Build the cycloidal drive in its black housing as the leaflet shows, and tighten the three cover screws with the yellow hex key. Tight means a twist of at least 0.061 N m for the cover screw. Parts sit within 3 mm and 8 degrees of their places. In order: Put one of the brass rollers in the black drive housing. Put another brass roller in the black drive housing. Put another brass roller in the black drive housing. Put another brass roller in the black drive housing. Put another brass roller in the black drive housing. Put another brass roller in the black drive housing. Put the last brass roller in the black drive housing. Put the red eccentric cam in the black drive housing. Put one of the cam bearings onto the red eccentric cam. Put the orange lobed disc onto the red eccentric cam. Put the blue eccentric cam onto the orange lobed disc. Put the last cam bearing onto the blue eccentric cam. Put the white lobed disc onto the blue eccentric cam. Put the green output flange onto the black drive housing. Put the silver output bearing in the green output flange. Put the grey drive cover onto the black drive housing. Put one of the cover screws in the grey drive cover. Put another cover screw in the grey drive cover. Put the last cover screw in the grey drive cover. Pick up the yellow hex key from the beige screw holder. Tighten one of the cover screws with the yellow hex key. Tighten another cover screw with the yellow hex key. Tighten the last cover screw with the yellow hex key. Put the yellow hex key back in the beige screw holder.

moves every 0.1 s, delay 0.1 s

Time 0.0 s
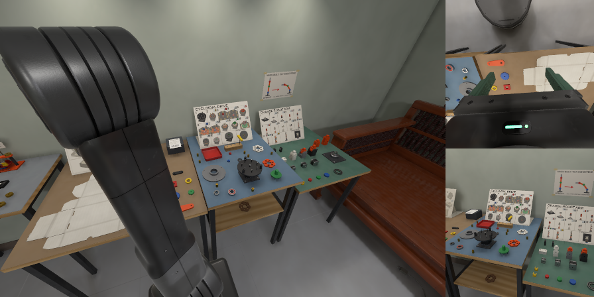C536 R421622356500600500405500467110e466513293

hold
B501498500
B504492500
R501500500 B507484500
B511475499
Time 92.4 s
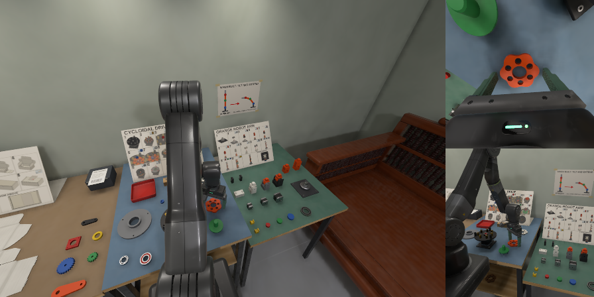C536 R488685383500600500405500532097e474540353

R500499499500500500460
R500500499500500500490
R500500499500500500490
R500499499500500500490
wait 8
R499492498
R498484497501501500500
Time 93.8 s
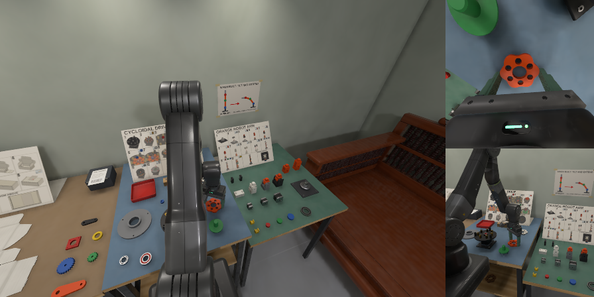C536 R488685383500600499405500531081e474540353

R494474494501505500500
R489466489500509500500
R482462484499514500500
R476463479499518500500
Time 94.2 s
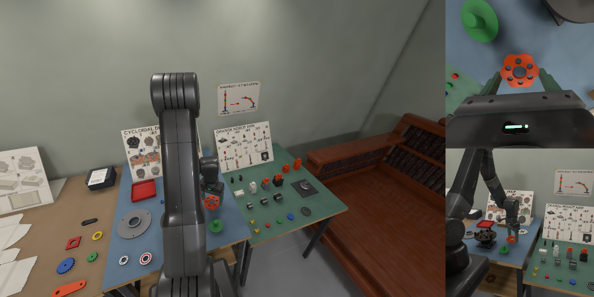C536 R486674381500600500408500538081e473532343

R472466477500520501500
R471469474500522501500
R469476472500524501500
R467483472500526501500
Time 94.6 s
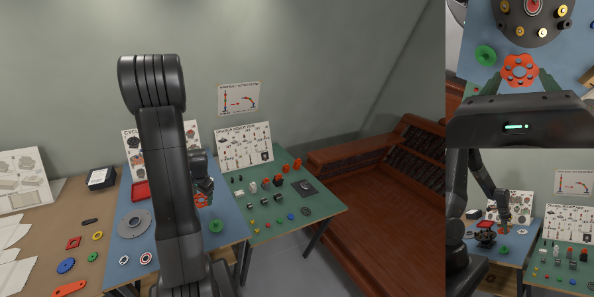C536 R474659371500600500423500564081e469521324

R466489471499526501500
R467493472499525501500
R472500476500521501500
R478507482500517501500
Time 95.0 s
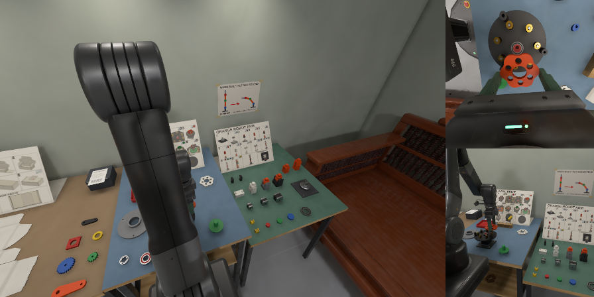C536 R460654359499600500452500588081e465517311

R487511489499510501500
R495511496500504500500
R499507499500501500500
hold
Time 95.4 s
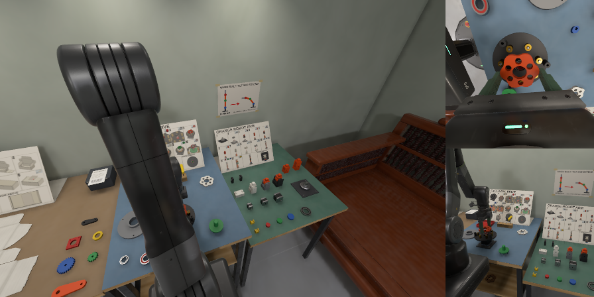C536 R454658354499600500467500595081e461518311

hold
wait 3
R501500500
hold
hold
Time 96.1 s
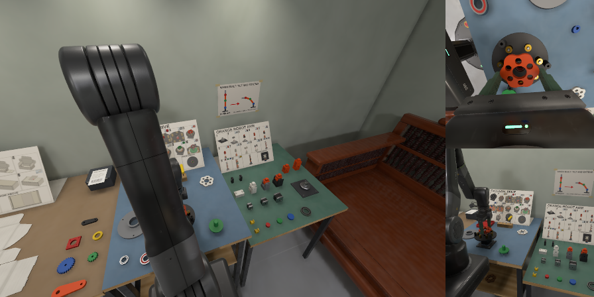C536 R454659354499600500467500595081e461518312

hold
R500501501502500500500
R500503501505501501500
R499505501507501502500
R499505500506500502500
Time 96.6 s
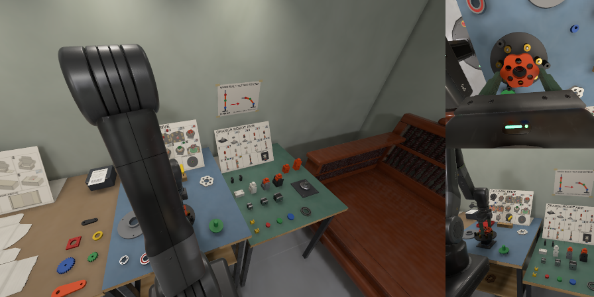C536 R454659355499600503468497595081e460518312

R500504499504500502500
R501502498502500501500
R501502498
R501504498
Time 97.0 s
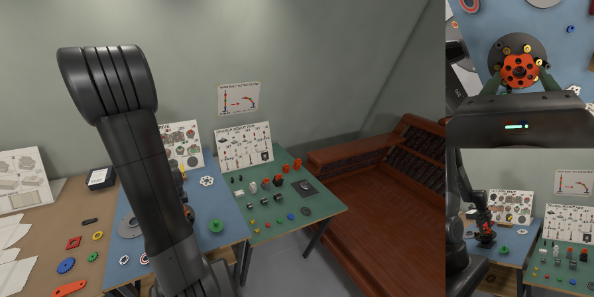C536 R453661355496599509468490594081e460518312

R501505499
R501505499
R500505499
R500504500
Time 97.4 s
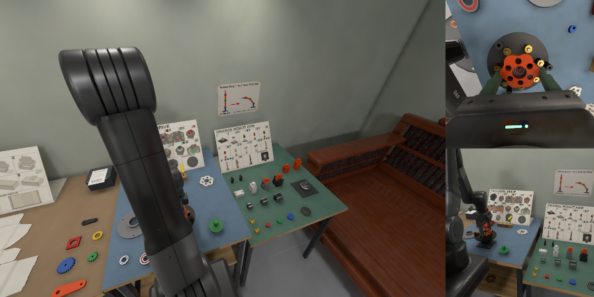C536 R454663355496599510468489594081e458519314

R499502502
R499501502
R500501500499500500500
R500502500497500499500
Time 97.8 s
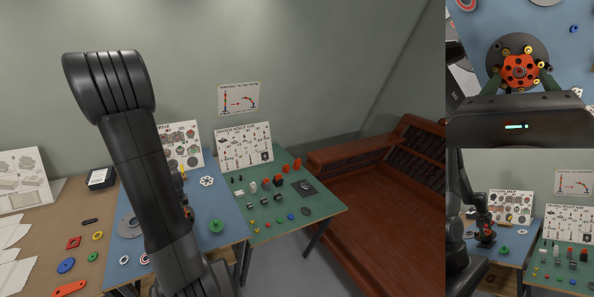C536 R453664355496600509468490594081e457520316

R501502499495500498500
R501502499494500498500
R500503499495500498500
R500503500497500499500
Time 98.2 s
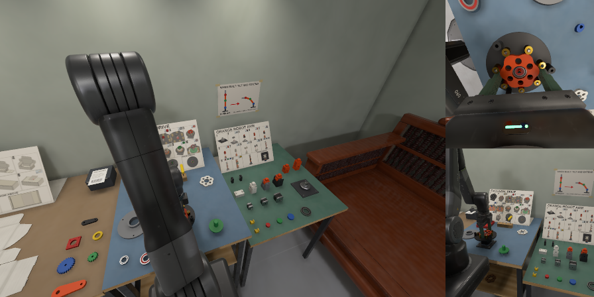C536 R454665355499600503468497595081e456521318

R500503499
R501502500
hold
hold
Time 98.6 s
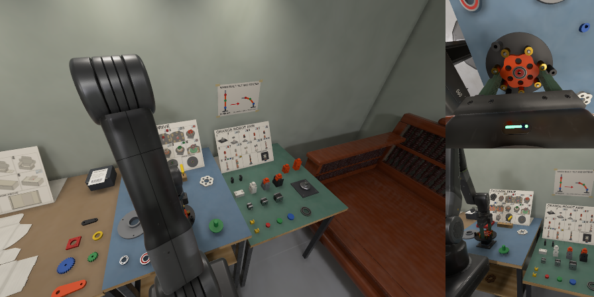C536 R453667355500600500468500595081e455522321

R500501500500500500510
R500501500500500500505
hold
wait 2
R500500500
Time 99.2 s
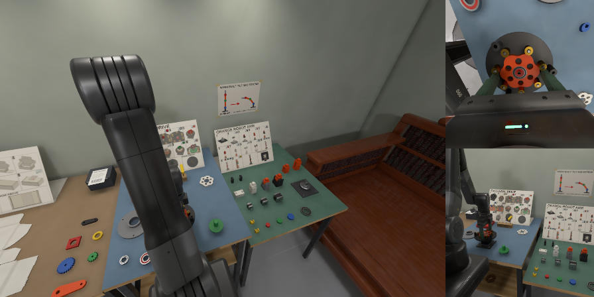C536 R454667355499600500468500595091e455522321

hold
hold
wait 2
R500491500
R499483501
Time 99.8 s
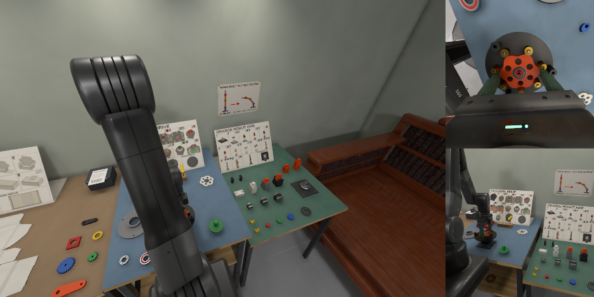C536 R453667355500600500468500595086e455522321

R493477507500501500500
R488476512500502500500
R488483513
R495493505
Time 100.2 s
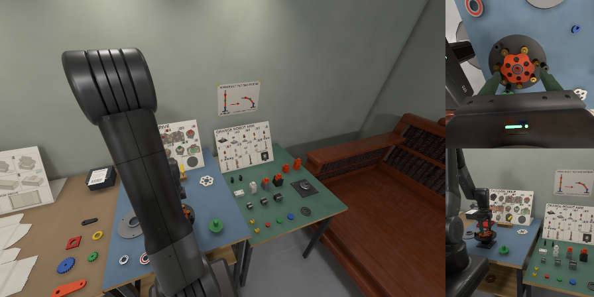C536 R451658358500600499470500595086e459519314

hold
R501500499500501500500
hold
hold
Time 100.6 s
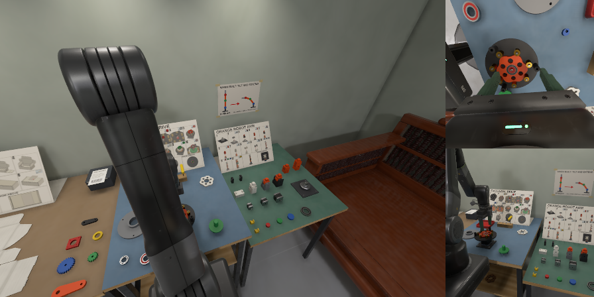C536 R450657359500600500470500596086e459519313

R484500516500503500460
R468501533501505500460
R461506539500506500460
R463512537500507500500
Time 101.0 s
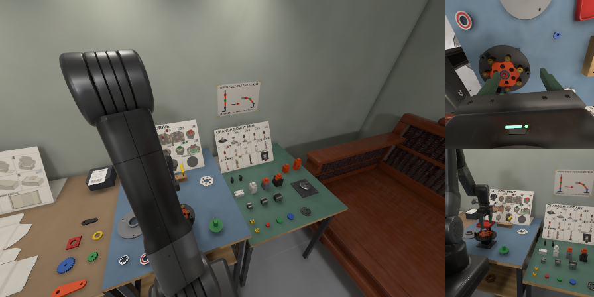C536 R443657366500600500474500597086e455521317

R466520535501507501500
R469527533501506501464
R474532527501504501500
R479533520501503501500
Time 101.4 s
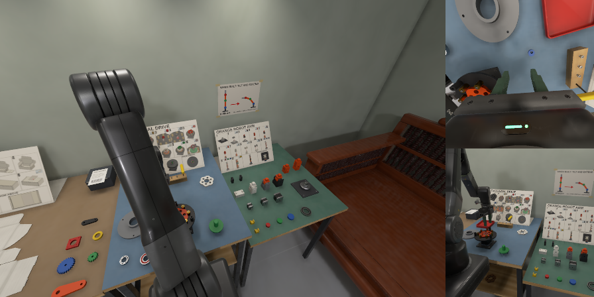C536 R428665382500600500484500599046e444531331

R488526511
R496517505501501500500
R500508501
hold
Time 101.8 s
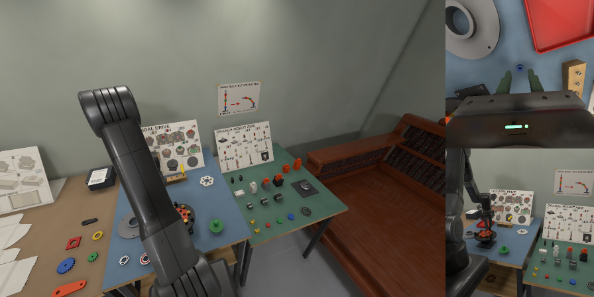C536 R422677388500600500487500599036e437540339

R501499499
hold
hold
hold
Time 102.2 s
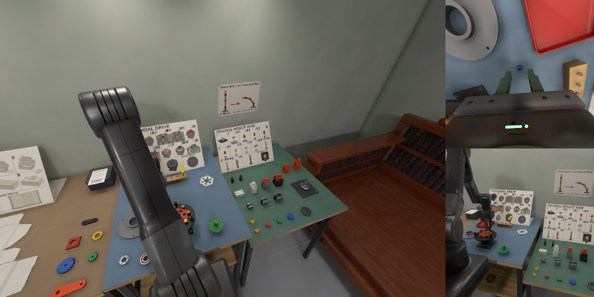C536 R422678388500600501487499599036e436540340

hold
R501499499
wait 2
R501505499499500500500
R501511499
R501514500
R501512500
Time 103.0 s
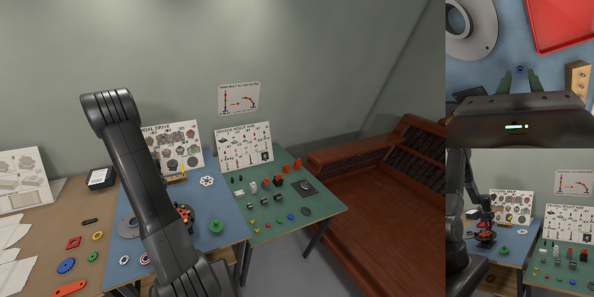C536 R422680387500600500487500599036e436542341

R501509499
R500506499
hold
hold
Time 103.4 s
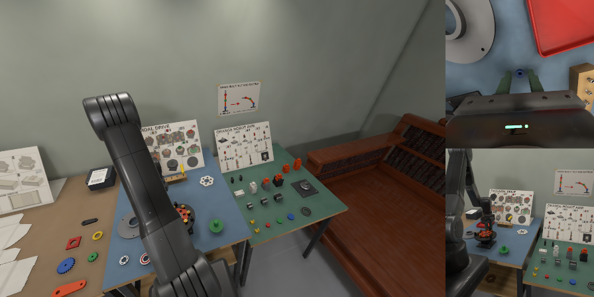C536 R422684387500600500487500599036e434545344

hold
R501500500500500500464
hold
hold
hold
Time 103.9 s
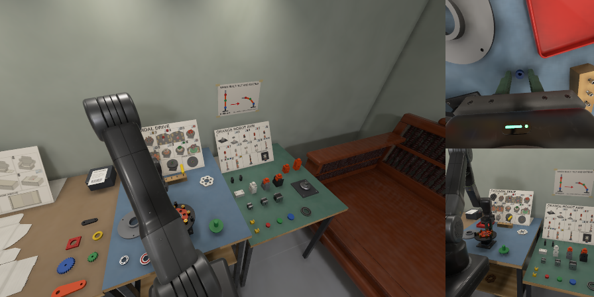C536 R422685388500600500487500599036e434545344

hold
hold
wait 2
R501491499500499500500
R501482498500497500500
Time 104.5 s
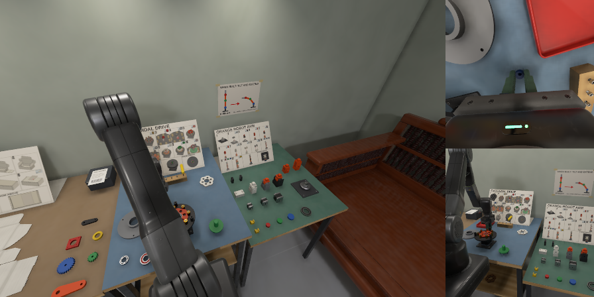C536 R422685388500600500487500599018e434545344

R504473496500490500500
R506469493500482500500
R508473491500476500500
R509482490500473500500
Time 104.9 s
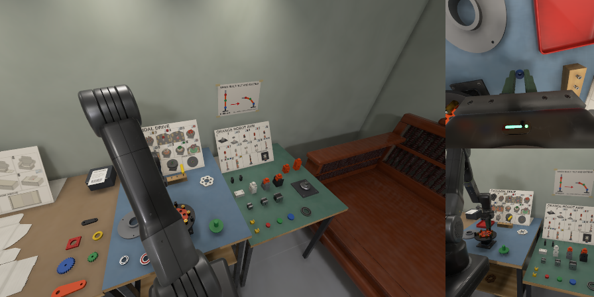C536 R424675386500600500473500596018e438538338

R509487490500471500500
R509488490500471500500
R509488489500471500500
R509489489500471500500
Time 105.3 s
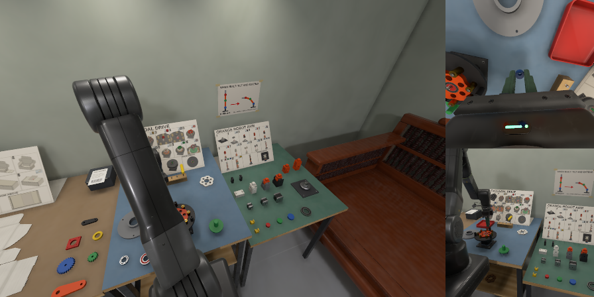C536 R427668382500600500435500576018e443533332

R509489489500471499500
R509489490500471499500
R509489489500471500500
R509489489500471500500
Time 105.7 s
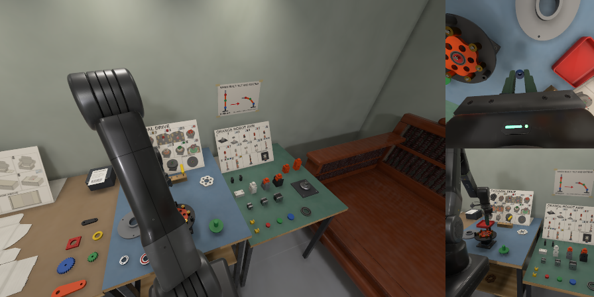C536 R431663378500600500409500542018e446528328

R509489489500471500500
R509490490500470500500
R509491490500470500500
R509493489500471500500
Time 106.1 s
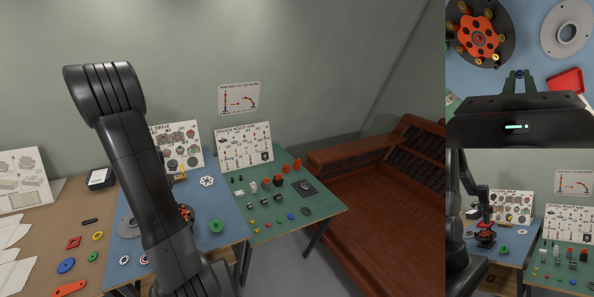C536 R434659374500600501400500498018e450524322

R509494489500471500500
R509496489500471500500
R509497490500471500500
R509497490500471499500
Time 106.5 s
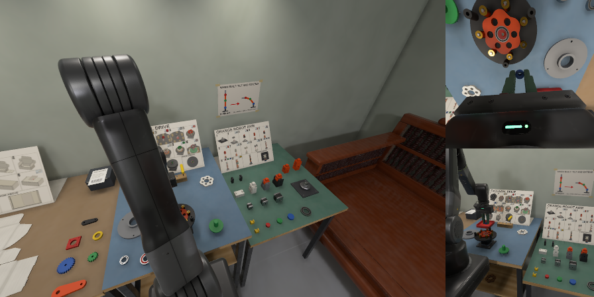C536 R438657369500600500410500456018e453522318

R509498490500471499500
R509498489500471500500
R509498490500471500500
R509498490500471500500
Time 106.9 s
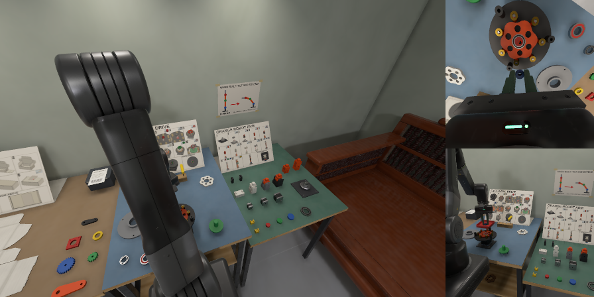C536 R442656365500600500438500422018e456520315

R509498490500471500500
R509498489500471500500
R509499489500471500500
R509499490500470500500
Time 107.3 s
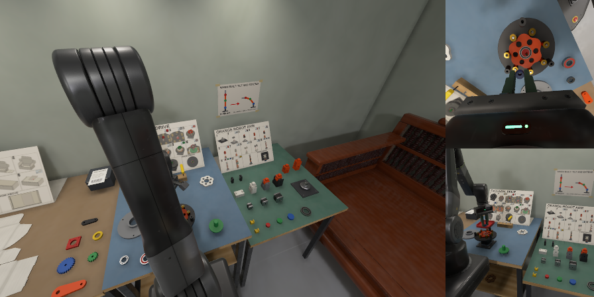C536 R445655361500600500477500403018e458518312

R508499490501470500500
R508500490501471500500
R508504490500473500500
R507509491500476500500
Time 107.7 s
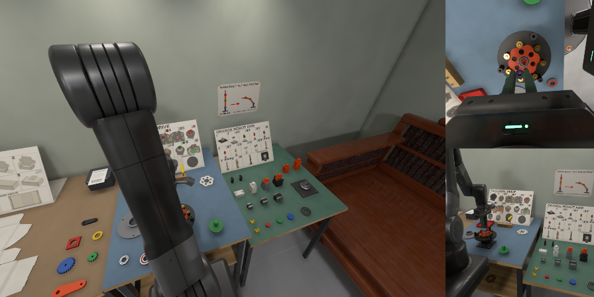C536 R449655356500600501521501402018e460517309

R505512494500484500500
R503512497500491500500
R502508498500496500500
hold
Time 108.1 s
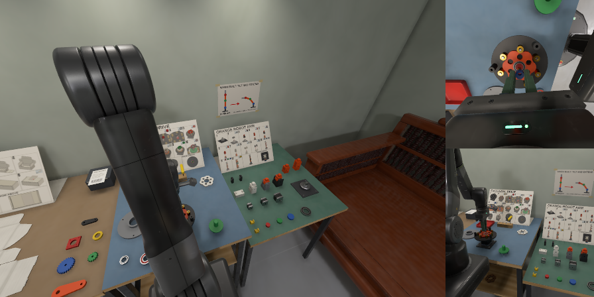C536 R451660354499600501545501411018e459518312

hold
R500500500
hold
R499502501500500499500
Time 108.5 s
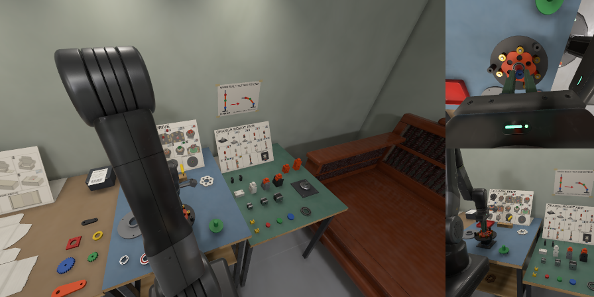C536 R451660354499600501546501411018e458519313

R499503501
R499504501500500499500
R500505500
R500505500
